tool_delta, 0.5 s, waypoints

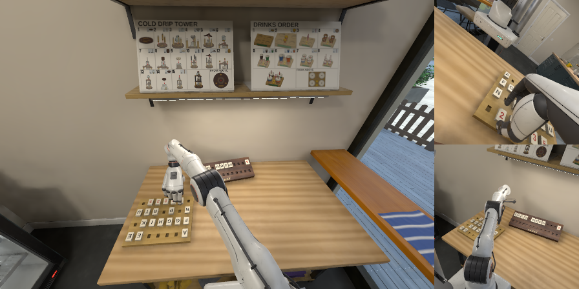R -210 746 542, 0 100 -1, 8 -1 -100, 26, tips 21 33 176, 21 100 178, 9 61 105, -14 57 93, -30 56 84. Base. Camera 805, 0 57 82, 100 0 0

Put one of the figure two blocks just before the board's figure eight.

R499498508500500501493t501506499i501494499m500501497r500501498l500500498 B500500500
